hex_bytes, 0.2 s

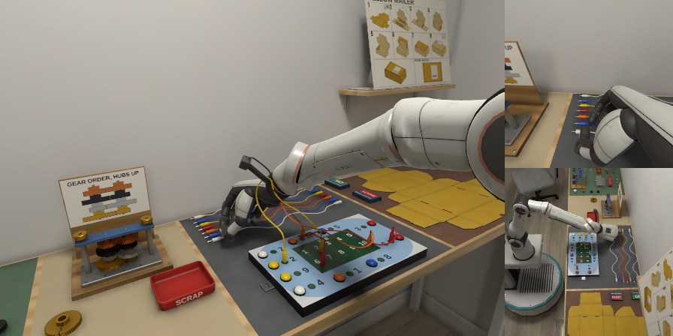R -85 400 686, -53 83 -14, -26 0 97, 3, tips 34 51 152, 25 88 157, 9 62 105, -14 58 94, -30 56 85. Base. Camera 419, -1 31 95, 100 3 0

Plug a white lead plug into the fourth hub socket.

7FC7FB8037F781B7F0F0F7D17D98048008008008008008008008008008008008007FD7FD7FC
